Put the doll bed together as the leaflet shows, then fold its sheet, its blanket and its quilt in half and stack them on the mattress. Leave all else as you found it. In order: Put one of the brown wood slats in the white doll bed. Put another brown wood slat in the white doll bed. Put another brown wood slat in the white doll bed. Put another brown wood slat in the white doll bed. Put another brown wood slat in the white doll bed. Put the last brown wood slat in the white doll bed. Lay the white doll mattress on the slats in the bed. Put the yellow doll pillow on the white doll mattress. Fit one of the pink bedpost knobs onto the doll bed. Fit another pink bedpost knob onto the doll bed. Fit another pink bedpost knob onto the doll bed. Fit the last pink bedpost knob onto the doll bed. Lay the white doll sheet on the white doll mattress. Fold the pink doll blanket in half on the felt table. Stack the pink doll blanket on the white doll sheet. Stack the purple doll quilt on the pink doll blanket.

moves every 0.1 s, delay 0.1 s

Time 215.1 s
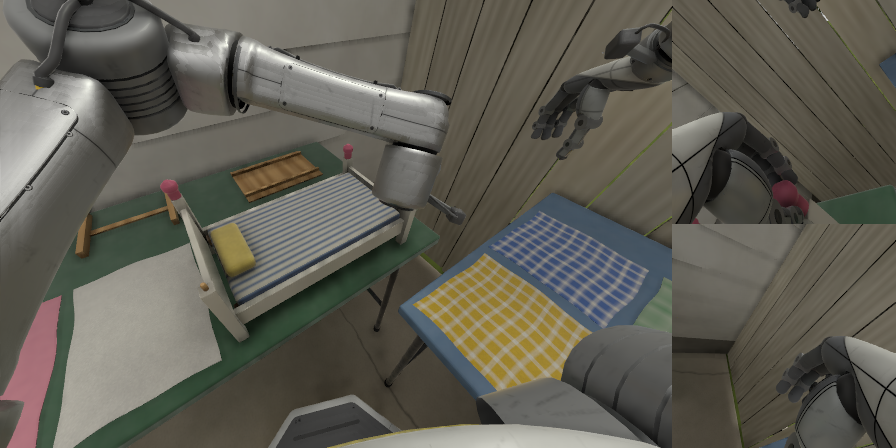C546 R599552355500600500515500599059t512513634i525589636m507589636r489589631e645522261 L543585355509593536450535421022t515469634i525433636m508429635r489437631e444513317 E488546

Lt500502500i500497500m500497500r500497500
Lt499506500i500492500m500494500r500492500
Lt499509500i500489500m500491500r500489500
Lt498510500i500489500m499490500r500489500
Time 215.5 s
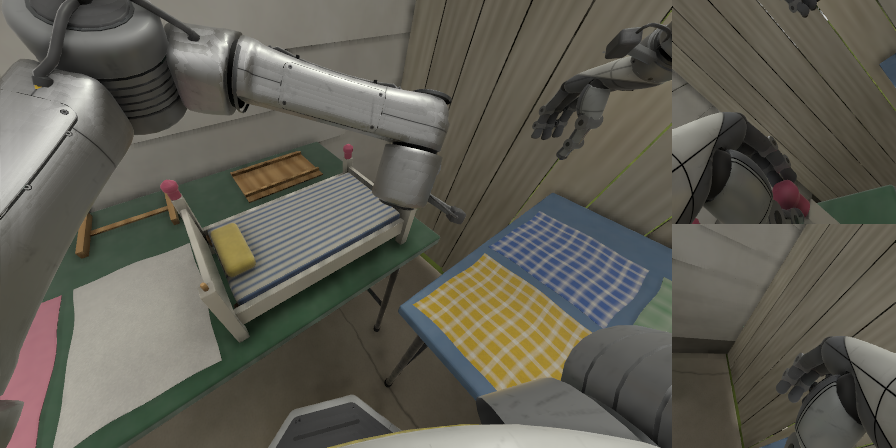C546 R599552355500600500515500599059t512513634i525589636m507589636r489589631e645522261 L543584355509593536450535421029t515472634i524428636m507425635r489432631e444513317 E488546

Lt499506500m499494500r500488500
Lm499498500
hold
hold
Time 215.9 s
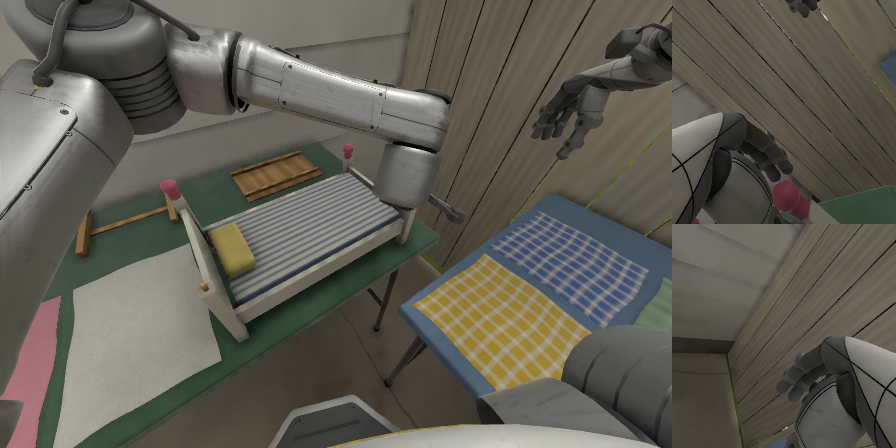C546 R599552355500600500515500599059t512513634i525589636m507589636r489589631e645522261 L543584355509593536450535421048t513481634i525418636m506416635r489419631e444513317 E488546

hold
R499498499 L499498499
R499494499e500495501 L499494499e501497501
R499488498e500489501 L499488499e501491501
R499483498e500483500 L499483498e501485501
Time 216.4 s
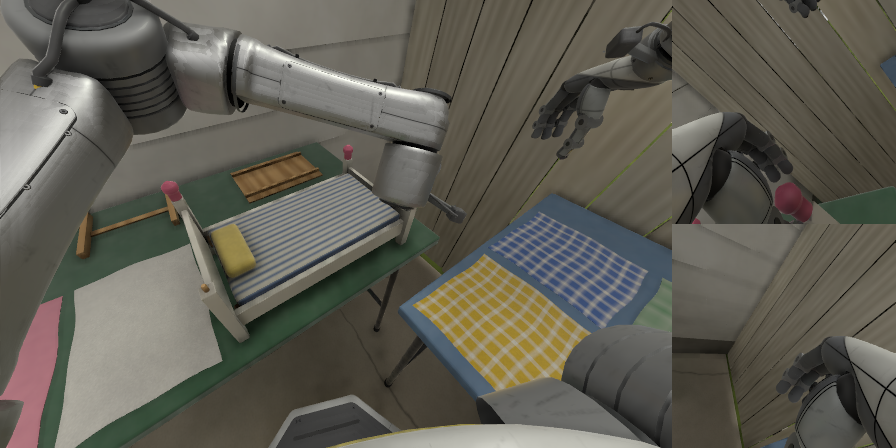C546 R599552355500600500515500599059t512513634i525589636m507589636r489589631e645522261 L543584355509593536450535421049t513481634i525417636m506417635r489416631e444513317 E488546

R499478498e500479501 L499479498e501481500
R499474499e499477502 L499474499e501478500
R499472499e499476502 L499472499e500477499
R499476499e499478501 L499476499e501480500
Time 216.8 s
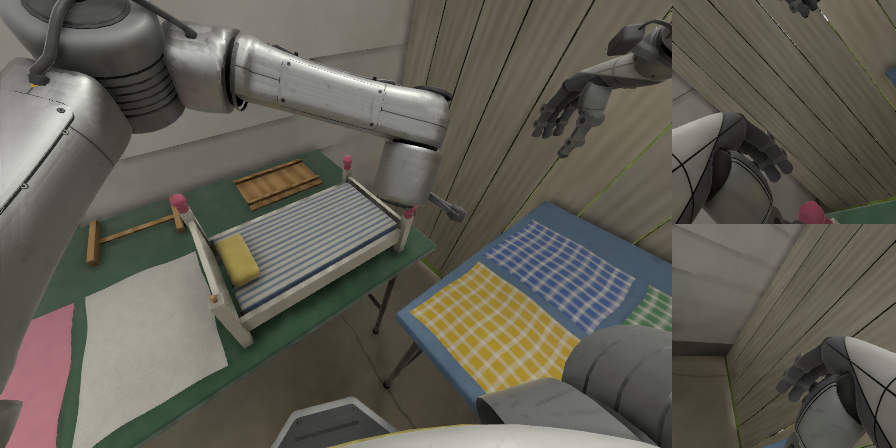C546 R599550355500600500515500599059t512513634i525589636m507589636r489589631e645523261 L543583355509593536450535421049t513481634i525417636m506417635r489416631e444513317 E488546

R499479498e500480501 L500479498e501482500
R499481498e500481501 L500481499e502483501
R500478499e500480501 L499479499e501480500
R499478499e500479501 L499479499e501481500
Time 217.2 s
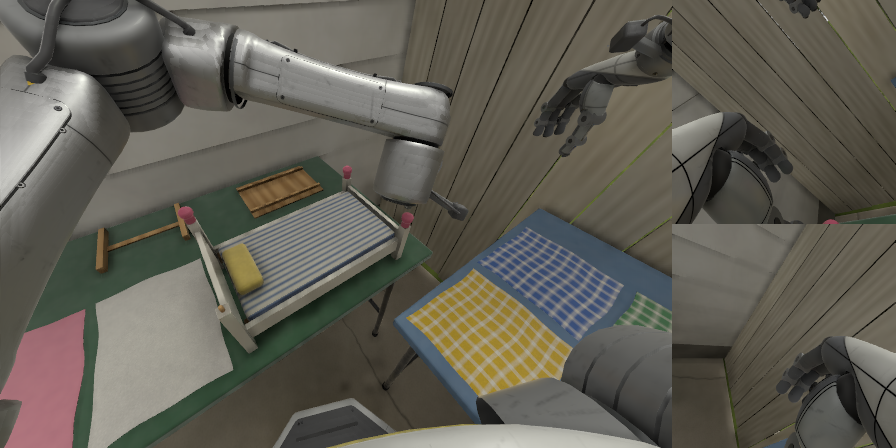C546 R599550355500600500515500599059t512513634i525589636m507589636r489589631e644522261 L543583355509593536450535421049t513481634i525417636m506417635r489416631e444513317 E488546

R499480498e500480501 L499480498e501483501
R499480498e500479501 L499480498e501482501
R499477499e500478501 L499478499e501480500
R499478499e500479501 L499478499e501480500
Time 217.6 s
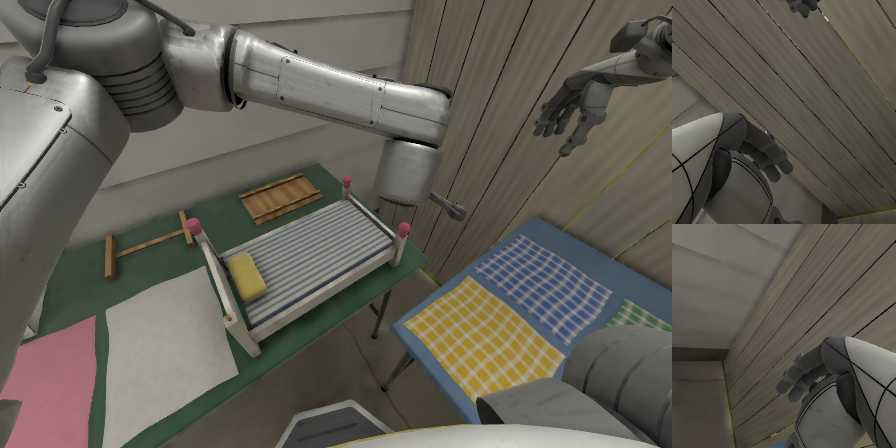C546 R599550355500600500515500599059t512513634i525589636m507589636r489589631e645523261 L543583355509593536450535421049t513481634i525417636m506417635r489416631e444513317 E488546

R499478498e500479501 L499478499e501481500
R499480498e500479500 L499480498e502482501
R499479498e500479501 L499479498e502481501
R499477499e500478501 L500478499e502480501
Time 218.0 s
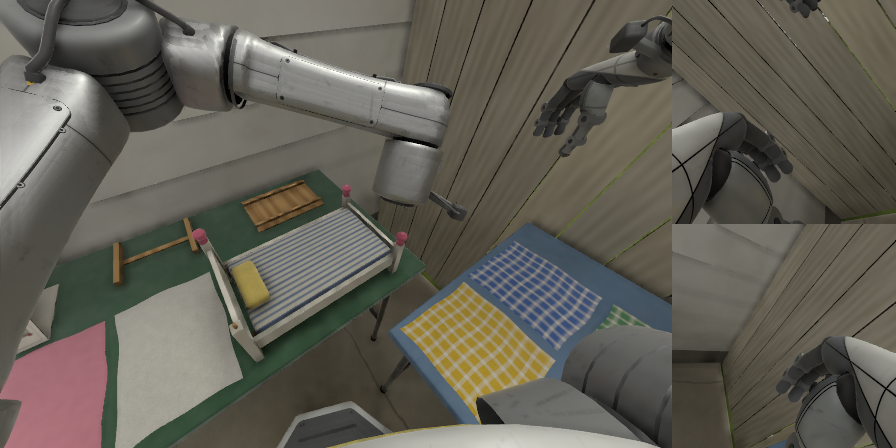C546 R599550355500600500515500599059t512513634i525589636m507589636r489589631e644522261 L543583355509593536450535421049t513481634i525417636m506417635r489416631e444513317 E488546

R499480499e500477500 L499480499e502481501
R499485498e500481500 L499486498e502486501
R499491498e500489500 L499491498e502492501
hold
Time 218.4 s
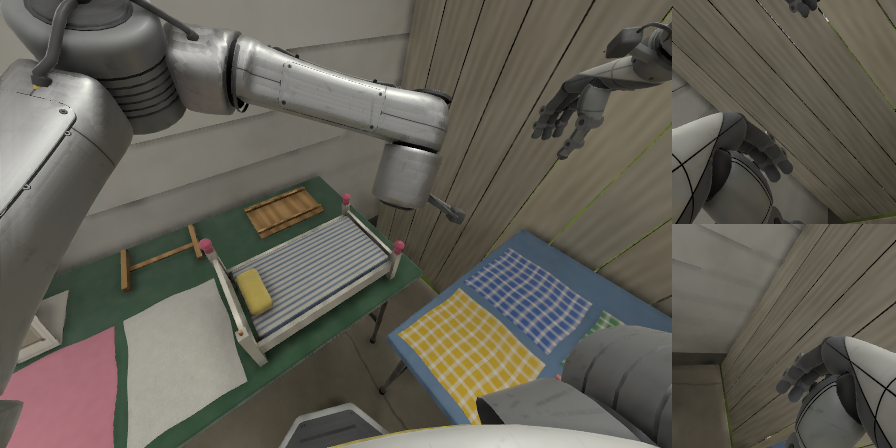C546 R599552355500600500515500599059t512513634i525589636m507589636r489589631e645522261 L543584355509593536450535421049t513481634i525417636m506417635r489416631e444513317 E488546

hold
hold
L499498499
hold
B500501500
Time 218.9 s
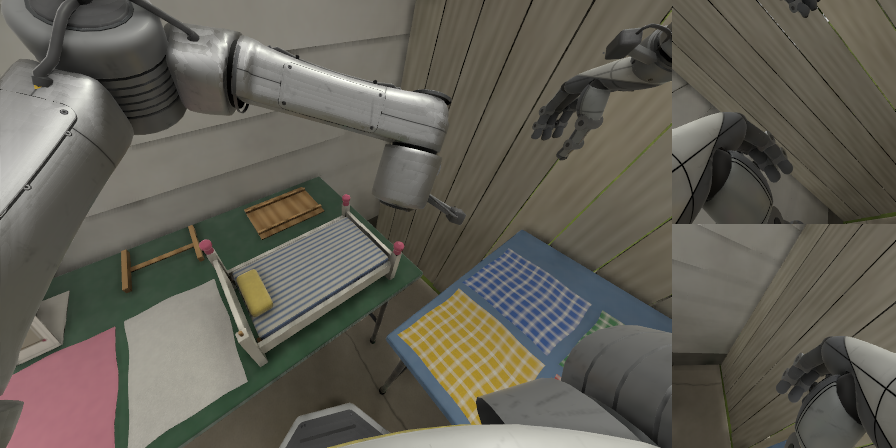C546 R599552355500600500515500599059t512513634i525589636m507589636r489589631e645522261 L543585355509593536450535421049t513481634i525417636m506417635r489416631e444513317 E488546

B500508499
B499518497
B498528495
B498537494
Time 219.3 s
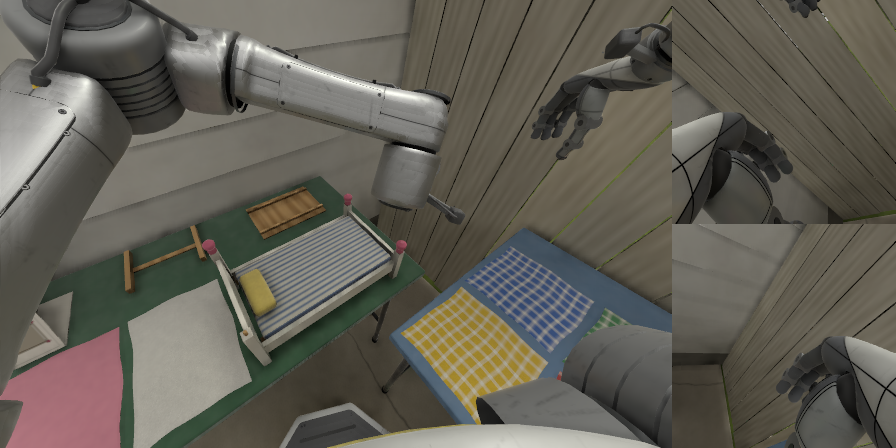C546 R598552354500600500515500599059t512513634i525589636m507589636r489589631e644521261 L542585354508593536450535421049t513481634i525417636m506417635r489416631e443513316 E488546

B498546492
B498553491
B498559490
B497564489
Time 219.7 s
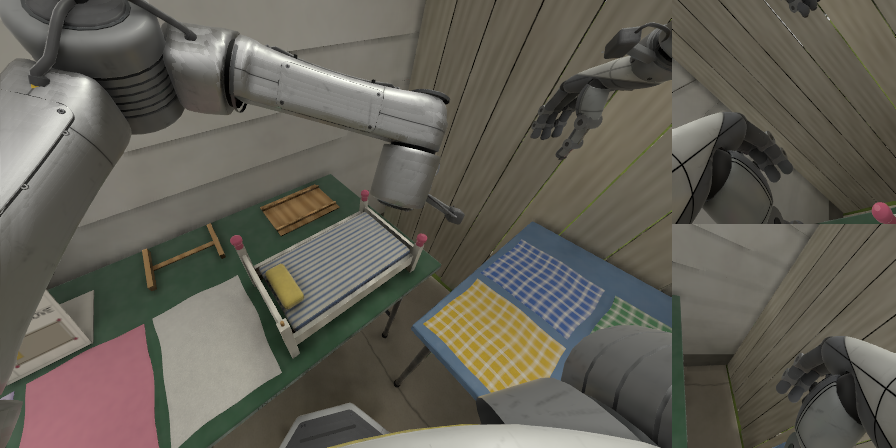C546 R598552355500600500515500599059t512513634i525589636m507589636r489589631e647521263 L542584355509593536450535421049t513481634i525417636m506417635r489416631e446513317 E488546

B497566489
B497567489
B497566489
B497563490
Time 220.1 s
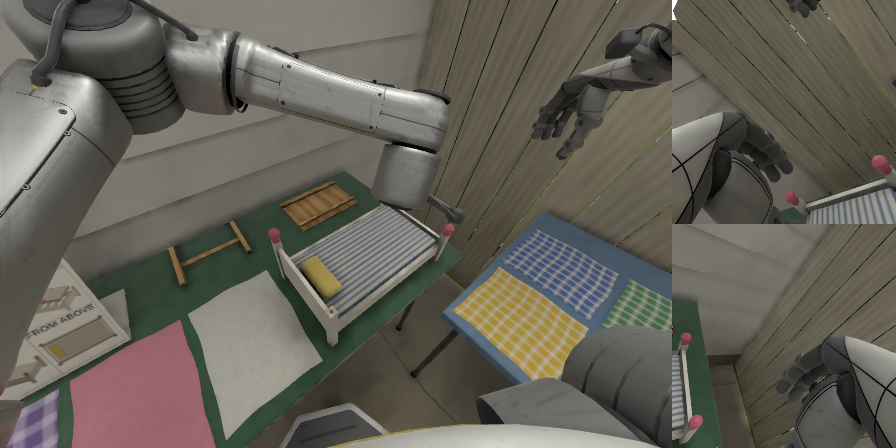C546 R599551355500600500515500599059t512513634i525589636m507589636r489589631e648522263 L543584355509593536450535421049t513481634i525417636m506417635r489416631e447513318 E488546

B498559490
B498553491
B498547492
B498538494
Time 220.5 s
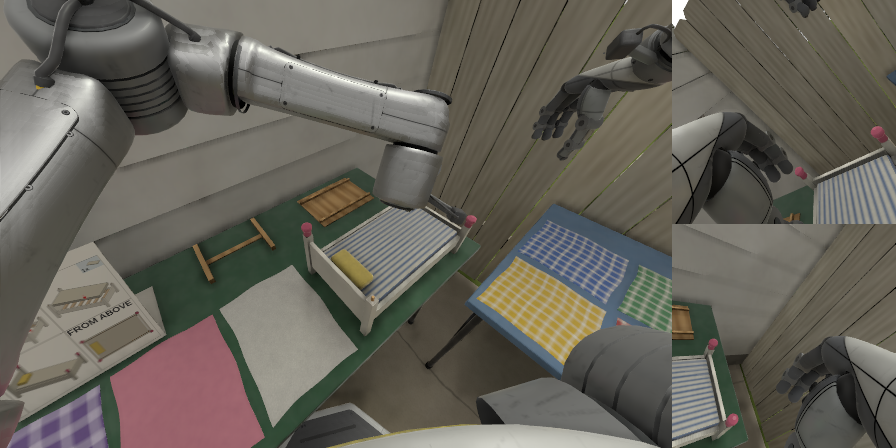C546 R599552355500600500515500599059t512513634i525589636m507589636r489589631e648522262 L543584355509593536450535421049t513481634i525417636m506417635r489416631e447513317 E488546

B499528495
B499518497
hold
hold
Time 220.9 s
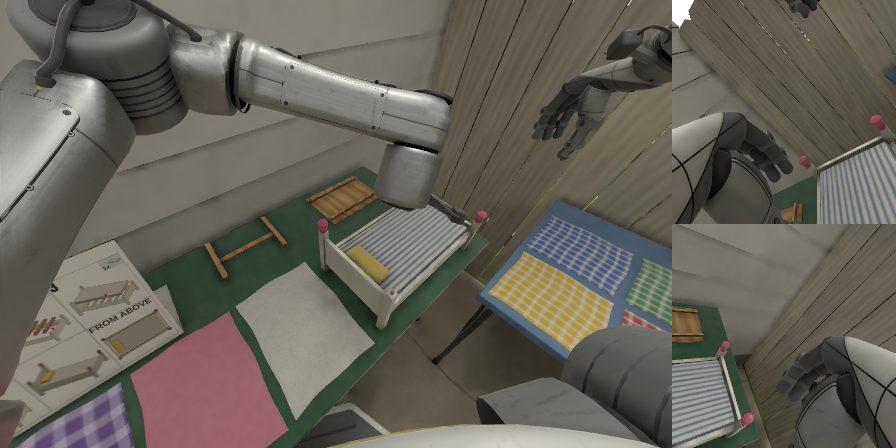C546 R600551355500600500515500599059t512513634i525589636m507589636r489589631e646522261 L543584355509593536450535421049t513481634i525417636m506417635r489416631e446513317 E488546

hold
hold
hold
hold
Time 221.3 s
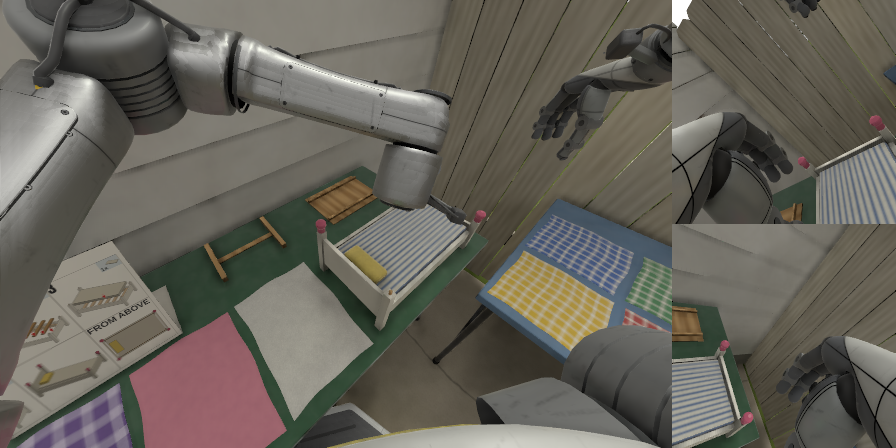C546 R599552355500600500515500599059t512513634i525589636m507589636r489589631e644522261 L543585355508593536450535421049t513481634i525417636m506417635r489416631e444513317 E488546

hold
hold
hold
hold
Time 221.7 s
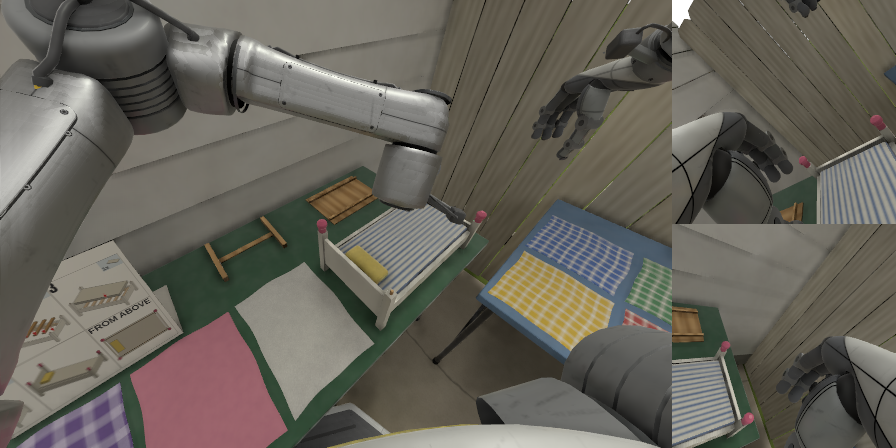C546 R599552355500600500515500599059t512513634i525589636m507589636r489589631e645522261 L543584355509593536450535421049t513481634i525417636m506417635r489416631e444513317 E488546

E501500
E515500
E541499
E575497
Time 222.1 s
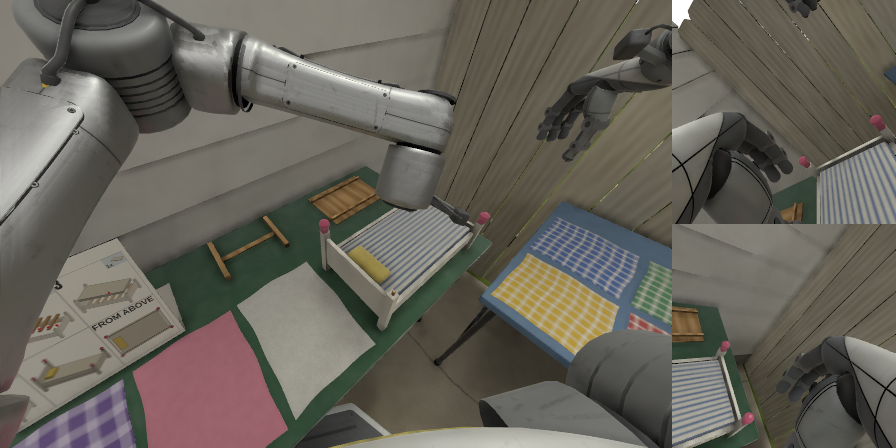C546 R603552351500600500518500598059t512513634i525589636m507589636r489589631e646522256 L547584353510593536448535422049t513481634i525417636m506417635r489416631e447513318 E490546

E606496
E627495
E634495
E625495
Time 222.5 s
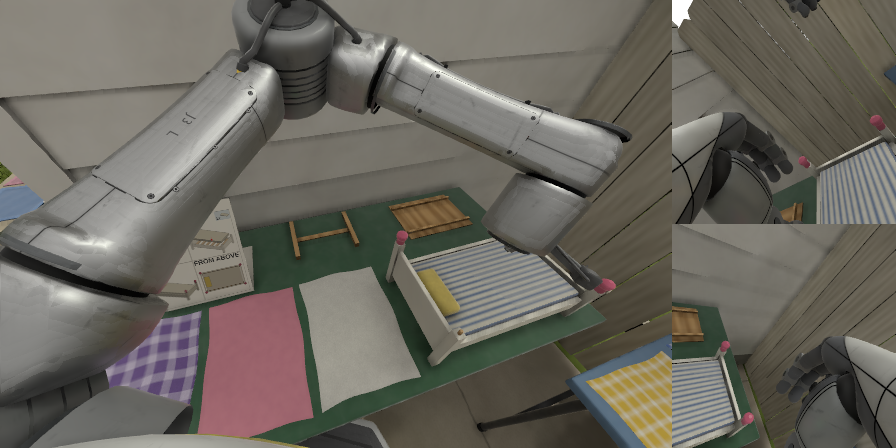C545 R646552293500600500559500580059t512513634i525589636m507589636r489589631e642522189 L596585319524593528419535453049t513481634i525417636m506417635r489416631e491513332 E516545

E603496
E569498
hold
hold
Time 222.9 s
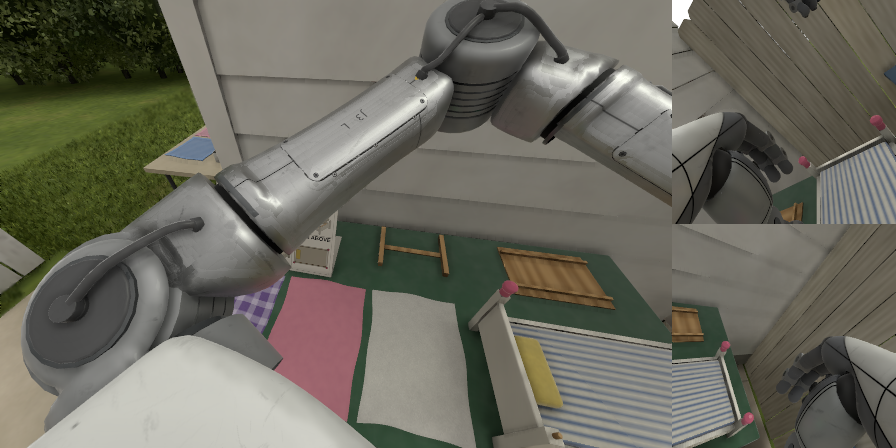C544 R659552226500600500587500549059t512513634i525589636m507589636r489589631e613522133 L624585271534593515407535491049t513481634i525417636m506417635r489416631e534513326 E540544

hold
hold
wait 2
L497499501t500499501i500501500m500501500r500501500
L492499508500497500500
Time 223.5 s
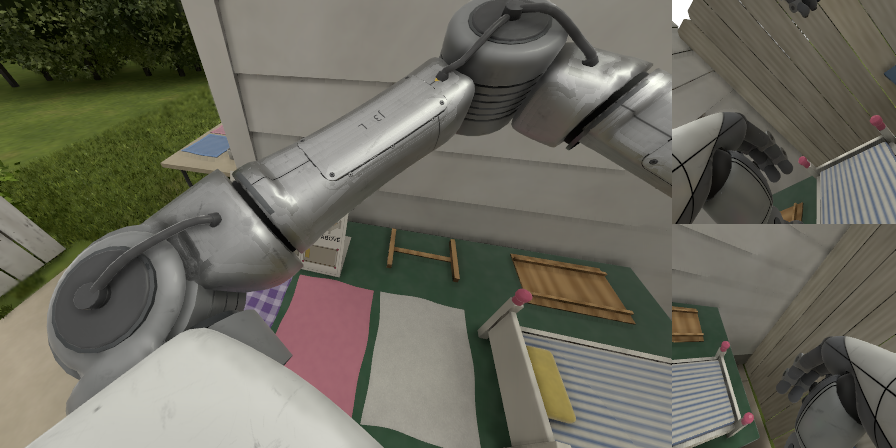C544 R659552221500600500589500546059t512513634i525589636m507589636r489589631e610522129 L626585267534593514407535494049t513481634i525417636m506417635r489416631e537513324 E542544

L485500518500494501500t500499500
L477500527500490501500
L471500535500488501500
L469500539501486502500
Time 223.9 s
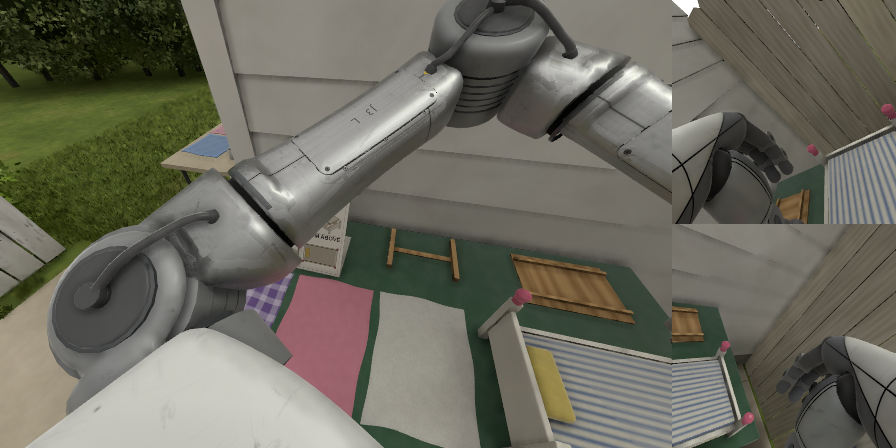C544 R659552221500600500589500546059t512513634i525589636m507589636r489589631e609522129 L620585274532593517407535485047t513480634i525418636m506417635r489417631e533512329 E542544

L468500540501485502500
L467500540501485502500
L467500541501485503500
L467500542500485503500
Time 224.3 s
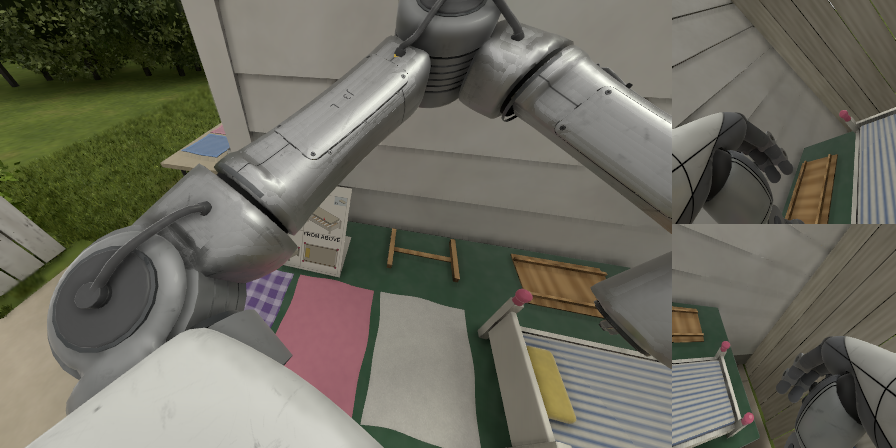C544 R659552221500600500589500546059t512513634i525589636m507589636r489589631e610522129 L606586292526594523412533466047t513480634i525418636m506418635r489417631e525509337 E542544

L467500542500485502500
L467501542501485502500
L467500541501485503500
L466500540501485503500
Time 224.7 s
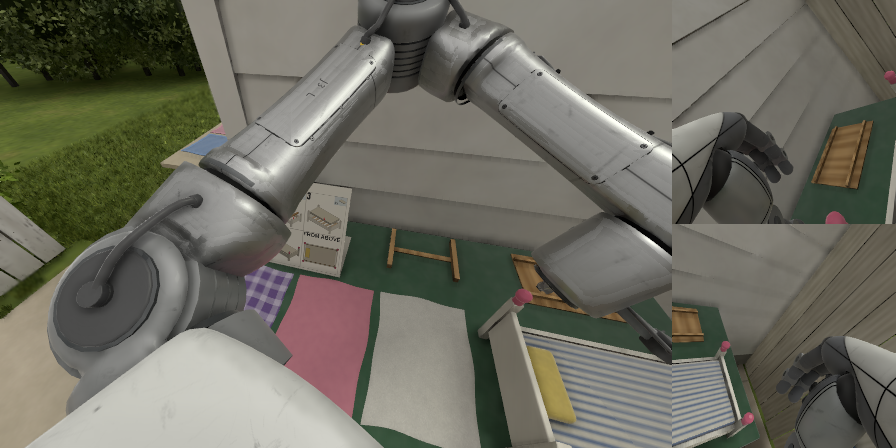C544 R659552221500600500589500546059t512513634i525589636m507589636r489589631e610522129 L592586310518594528421531448047t513480634i525418636m506418635r489417631e515507345 E542544

L465500540500485503500
L463501539500484503500
L462501537500484503500
L462501536500484503500
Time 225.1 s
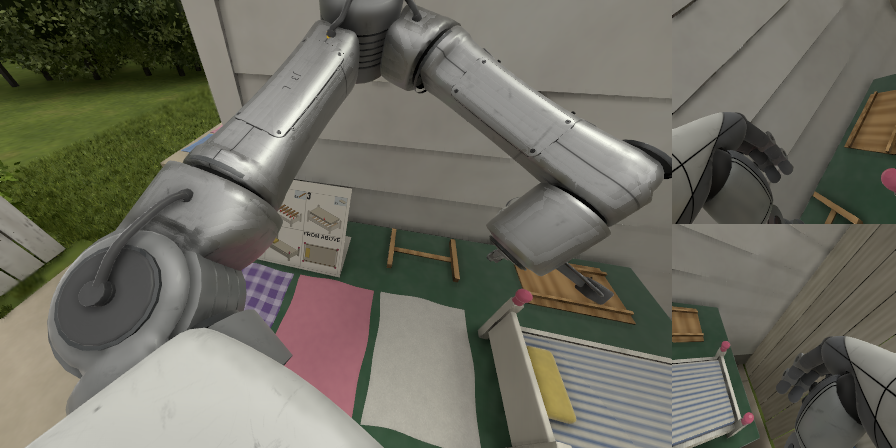C544 R659552221500600500589500546059t512513634i525589636m507589636r489589631e610522129 L577587328508595531433528431047t513480634i525418636m506418635r489417631e503506352 E542544

L461501537500483503500
L461500537500483503500
L461500537500484503500
L461501537500484503500
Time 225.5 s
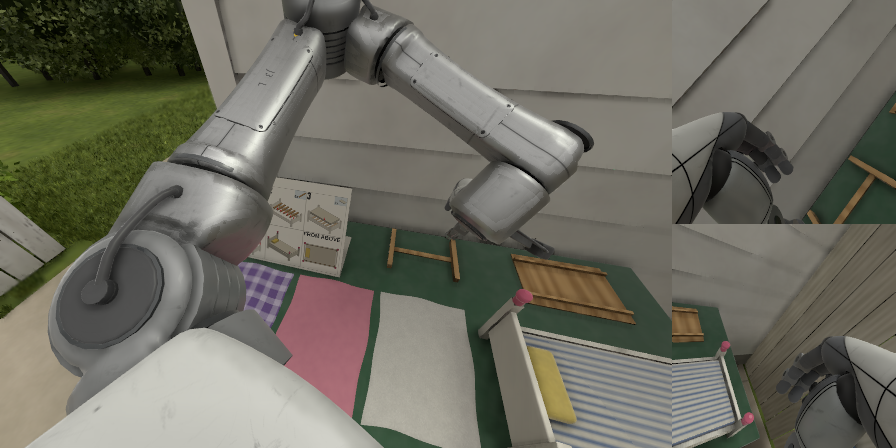C544 R659552221500600500589500546059t512513634i525589636m507589636r489589631e610522129 L560587343497595530451525416047t513480634i525418636m506418635r489417631e490506358 E542544

L461501537499483503500
L461501537499483503500
L461501537500484503500
L461501537500484503500
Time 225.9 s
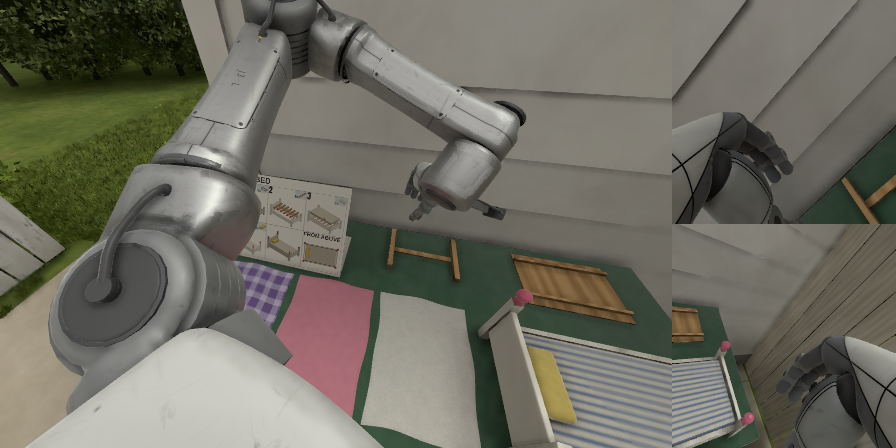C544 R659552221500600500589500546059t512513634i525589636m507589636r489589631e610522129 L543588360487595527472522407047t513480634i525418636m506418635r489417631e475507362 E542544

L462501537500484503500
L462501536500484503500e472502503
L461502536499484502500e473502501
L461502536499484502500
